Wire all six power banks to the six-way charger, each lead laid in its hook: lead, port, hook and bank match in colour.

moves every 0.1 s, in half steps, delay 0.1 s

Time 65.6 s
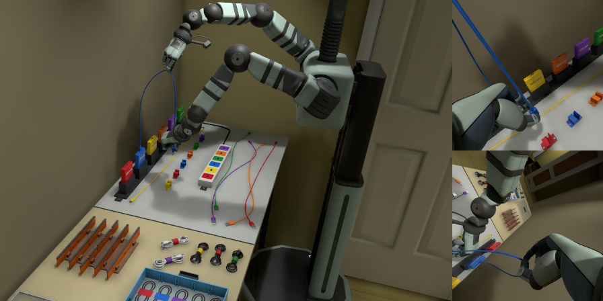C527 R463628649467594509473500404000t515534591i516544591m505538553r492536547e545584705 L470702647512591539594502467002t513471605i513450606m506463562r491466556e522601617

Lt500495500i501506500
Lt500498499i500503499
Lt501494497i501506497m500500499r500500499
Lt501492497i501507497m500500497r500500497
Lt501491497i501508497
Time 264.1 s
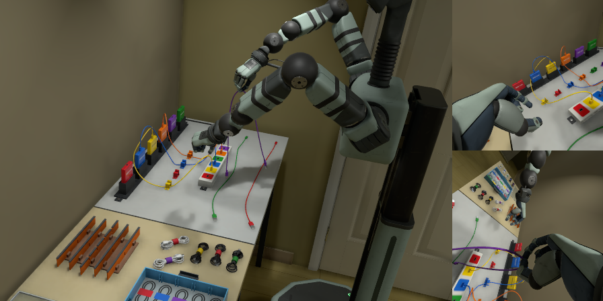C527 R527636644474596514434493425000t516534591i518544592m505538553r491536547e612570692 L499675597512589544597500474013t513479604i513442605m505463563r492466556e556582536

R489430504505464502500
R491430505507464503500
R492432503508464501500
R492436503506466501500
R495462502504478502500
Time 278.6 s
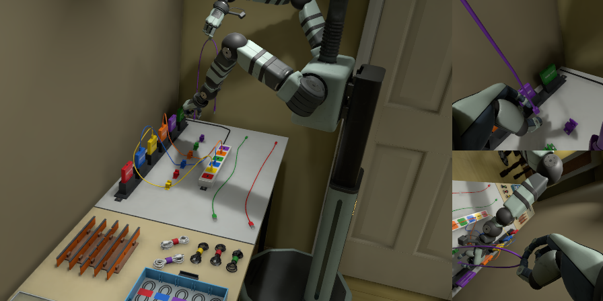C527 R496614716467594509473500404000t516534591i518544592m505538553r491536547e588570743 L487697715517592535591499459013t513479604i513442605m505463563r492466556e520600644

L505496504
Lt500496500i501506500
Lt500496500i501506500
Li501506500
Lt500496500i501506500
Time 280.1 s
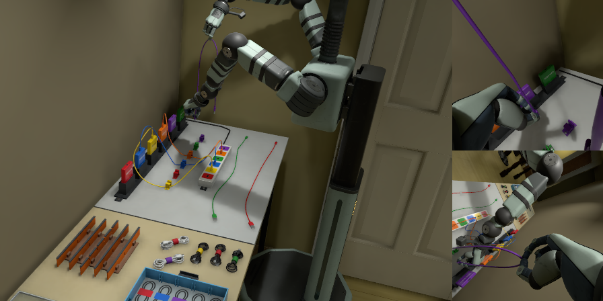C527 R496614716467594509473500404000t516534591i518544592m505538553r491536547e588571743 L487696716516592535591499459000t513470605i514456605m505463558r492466552e520600645

R492514512 L471490502503486499500
R482526525 L445484506504476500500
R477534531 L435486508504472500500m500499499r500499498
R477534531 L438492507504474500500
R479532532 L443496505504478500500
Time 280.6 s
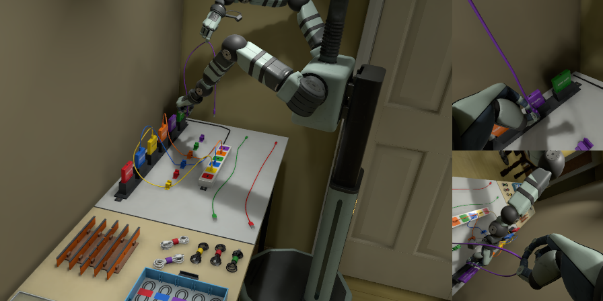C527 R492619721468594509473500404000t516534591i518544592m505538553r491536547e584573744 L477694717512591539596499473000t513470605i514456605m505463555r492466550e520602645

R480532530501500503500 L450502504504482500500
R481530529 L454504506504484502500r500499499
R482526525 L459504504502486501500
R489518515 L473502501
R498508505 L487500499502496501500
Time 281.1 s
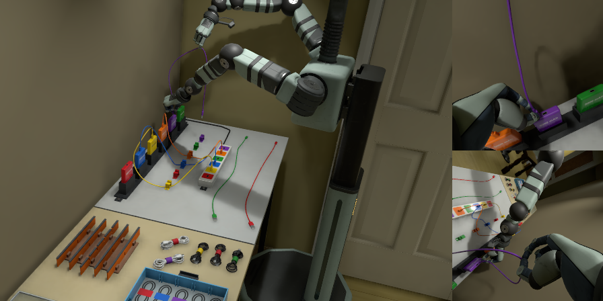C527 R486628730467594509473500404000t516534591i518544592m505538553r491536547e579579746 L462694720505590543599500490000t513470605i514456605m505462554r492465548e519611648

hold
R503498497
hold
L501498498
hold
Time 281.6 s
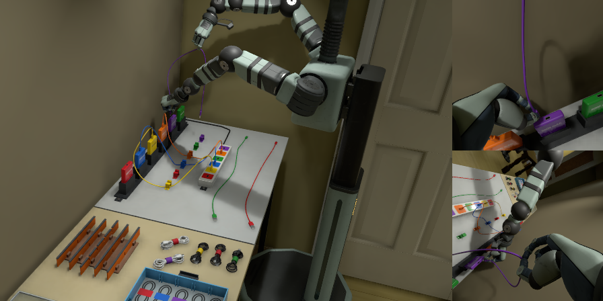C527 R485629731467594509473500404000t516534591i518544592m505538553r491536547e578580746 L461695720504590544600500491000t513470605i514456605m505462554r492464548e518612648

hold
hold
hold
R502496495 L503496497
hold
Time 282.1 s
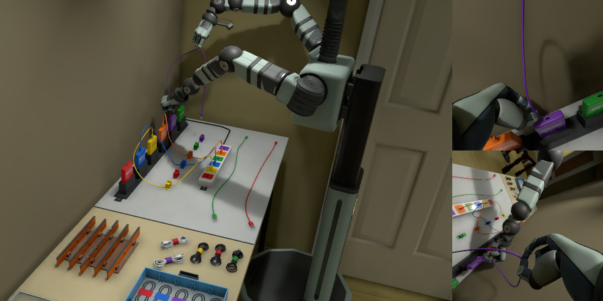C527 R485629731467594509473500404000t516534591i518544592m505538553r491536547e578580746 L460695720504590544600500491000t513470605i514456605m505462554r492464548e518612649

R502498495
L502498496
hold
hold
hold
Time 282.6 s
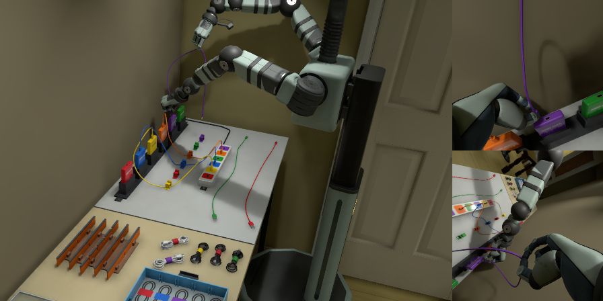C527 R485629731467594509473500404000t516534591i518544592m505538553r491536547e578580746 L461694720504590544600500491000t513470605i514456605m505462554r492464548e518612648

hold
hold
hold
hold
hold
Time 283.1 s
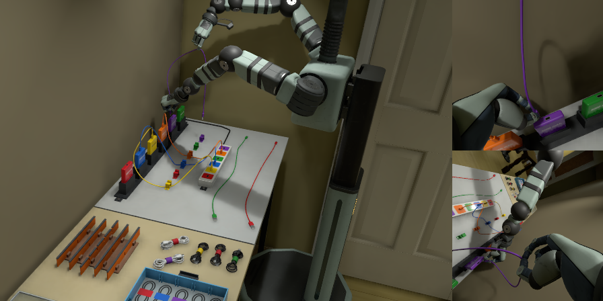C527 R485629731467594509473500404000t516534591i518544592m505538553r491536547e578580746 L461694720504590544600500491000t513470605i514456605m505462554r492464548e518612648

hold
hold
hold
hold
L507502508498504499500
L512504516498510499500
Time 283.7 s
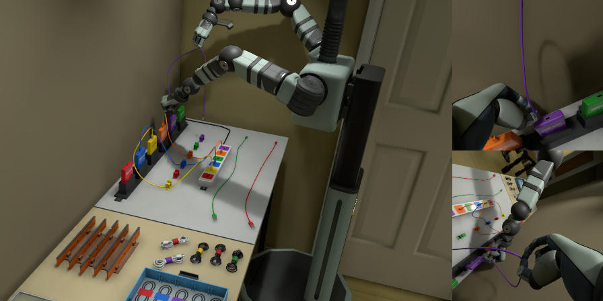C527 R485629731467594509473500404000t516534591i518544592m505538553r491536547e578580746 L461695720504590544600500491000t513470605i514456605m505462554r492464548e518612648

L511506516499510502500
L508506510
L505508502500502500500
L503508499
L502508496
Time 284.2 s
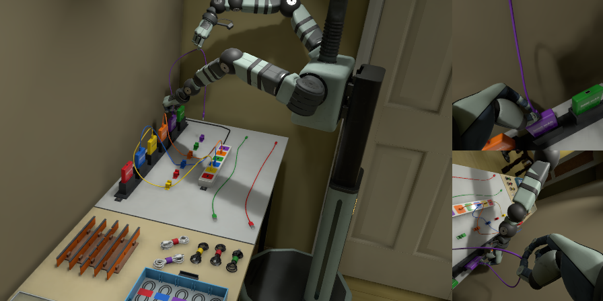C527 R485629731467594509473500404000t516534591i518544592m505538553r491536547e578580746 L463697724507590543599500485000t513470605i514456605m505462554r492464548e519615651

L502506496
L502504496t502492497i501507498
hold
hold
hold
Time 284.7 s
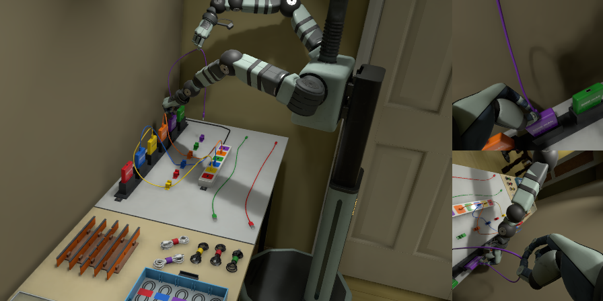C527 R485629731467594509473500404000t516534591i518544592m505538553r491536547e578580746 L462698724506590543599500485000t513469604i514455606m505462554r492464548e519616651

hold
hold
hold
hold
L503498497
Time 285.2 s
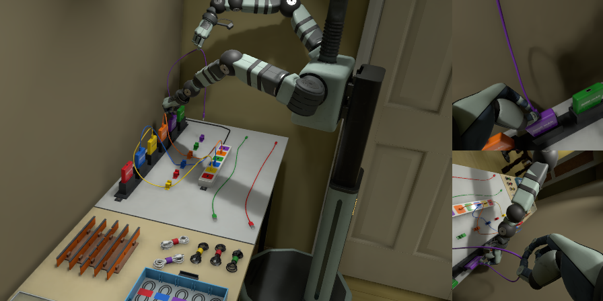C527 R485629731467594509473500404000t516534591i518544592m505538553r491536547e578580746 L462698724506590543599500485000t514469604i514455606m505462554r492464548e519616651

L503494497
L501492498t500494498
L501490498
hold
L502492496
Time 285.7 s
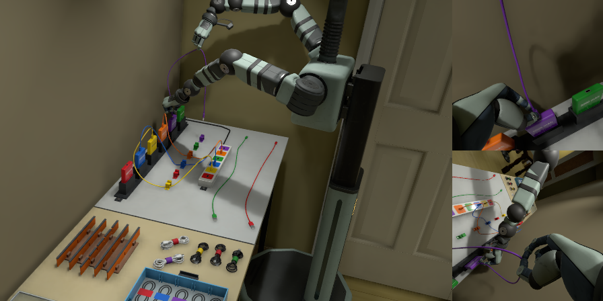C527 R485629731467594509473500404000t516534591i518544592m505538553r491536547e578580746 L463697724507590543599500485000t513469604i514455606m505462554r492464548e519615651

hold
hold
hold
hold
L503498497503494508500
L504498495505490518500
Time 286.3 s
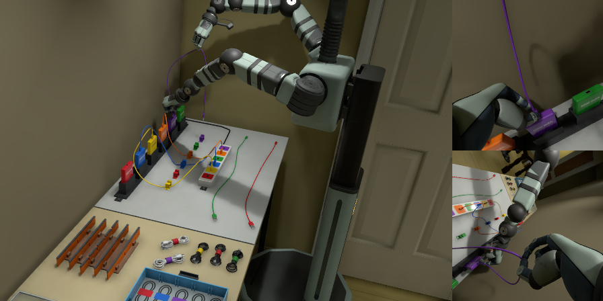C527 R485629731467594509473500404000t516534591i518544592m505538553r491536547e578580746 L462697724505590543599501486000t513469604i514455606m505462554r492464548e519615651

L506498496504490520500
L505500498503490517500
L503500497503492512500
hold
hold
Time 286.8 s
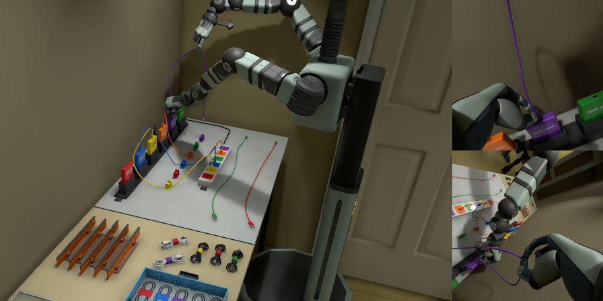C527 R485629731467594509473500404000t516534591i518544592m505538553r491536547e578580746 L463697724489588546599515495000t513469604i514455606m505462554r492464548e521615653

R502498496
hold
hold
L503500499502502501500
L503502499502504501500
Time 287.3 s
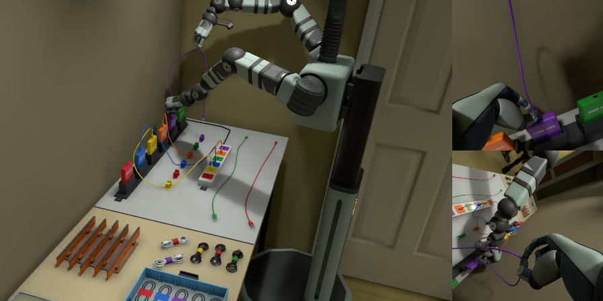C527 R485629731467594509473500404000t516534591i518544592m505538553r491536547e578580746 L463697724489588546599515495000t513469604i514455606m505462554r492464548e521615653

L502504496500504500500
L502504496
hold
L503502497
hold
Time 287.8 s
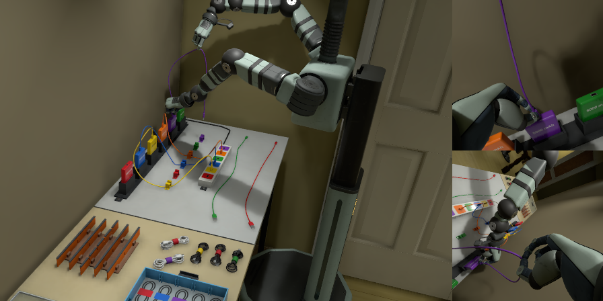C527 R485629731467594509473500404000t516534591i518544592m505538553r491536547e578580746 L463698724490588547599516493000t513469604i514455606m505462554r492464548e521615653

hold
hold
hold
hold
L501496498496504500500
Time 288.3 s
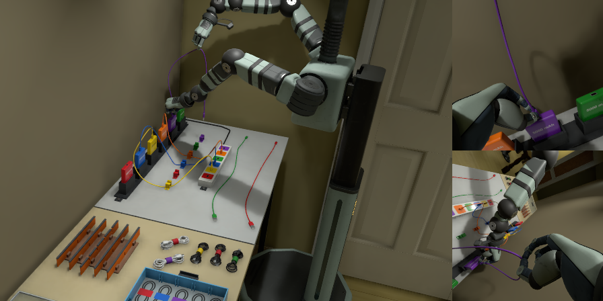C527 R485629731467594509473500404000t516534591i518544592m505538553r491536547e578580746 L463698724490588547599516493000t513469604i514455606m505462554r492464548e521616653

L501492498491508500500
hold
L501498498497504501500
L502502496
L502504496
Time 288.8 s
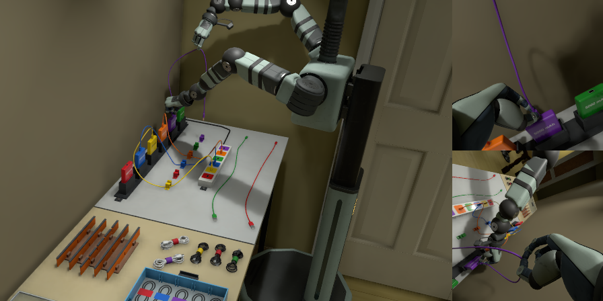C527 R485629731467594509473500404000t516534591i518544592m505538553r491536547e578580746 L463698724491590543598515487000t513469604i514455606m505462554r492464548e521615653

hold
Le494512495
hold
hold
Le494510493
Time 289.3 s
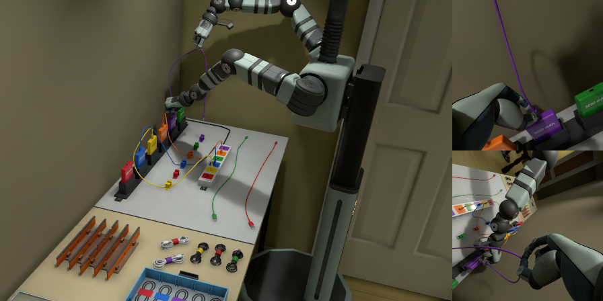C527 R485629731467594509473500404000t516534591i518544592m505538553r491536547e578580746 L463698724491590543598516487000t513469604i514455606m505462554r492464548e521616652

hold
hold
hold
hold
hold
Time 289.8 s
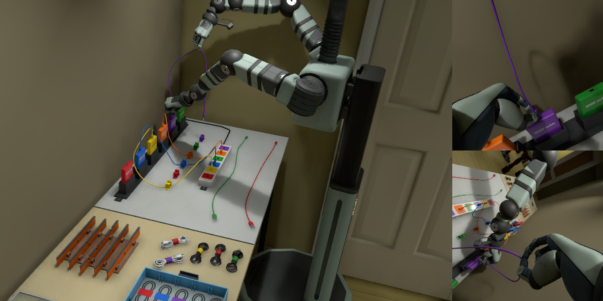C527 R485629731467594509473500404000t516534591i518544592m505538553r491536547e578580746 L463698724491590543598515487000t513469604i514455606m505462554r492464548e520616652

L503498497
L503494497
L501492498t500494498i502509497
L501490498
hold
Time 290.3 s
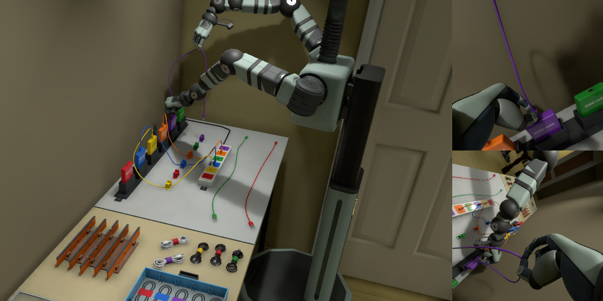C527 R485629731467594509473500404000t516534591i518544592m505538553r491536547e578580746 L463698724492590543598515487000t513469604i514455606m505462554r492464548e520616651

L502494496
hold
hold
hold
hold
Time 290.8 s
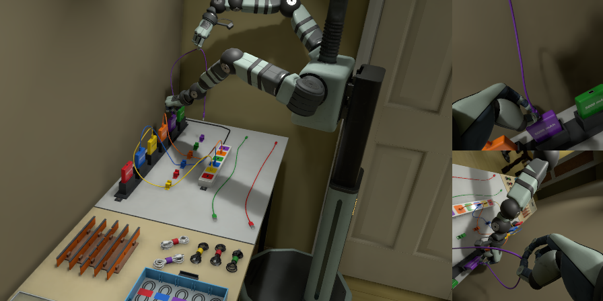C527 R485629731467594509473500404000t516534591i518544592m505538553r491536547e578580746 L463697724491590543598515487000t512470604i515456606m505462554r492464548e520615651

hold
L502498496502488495500
L500498496504478491500t502493498i500508497
L501498498503482493500
L501498498502492496500
